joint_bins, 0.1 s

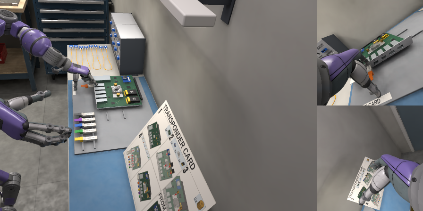R joints 38 75 41 139 -115 95 -42, 420 -356 414, 86 43 -26, 35 -89 -30, 96, tips 15 -12 123, 21 106 124, 4 106 125, -13 107 122. L joints 107 78 -104 123 27 -48 76, 502 297 42, 20 0 -98, -98 -3 -20, 65, tips 15 9 124, 15 -100 126, 7 -44 74, -10 -41 66. Torso joints 440. Base. Camera 487 -845 815, 28 74 -61, 96 -27 11

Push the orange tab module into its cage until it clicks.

128 128 128 128 128 128 128 255 128 128 128 128 128 128 128 128 128 128 128 128 129 129 128 129 129 128 127 174 128 128 128 128 128 128 128 128 128 128 128 128 128 128 128 128
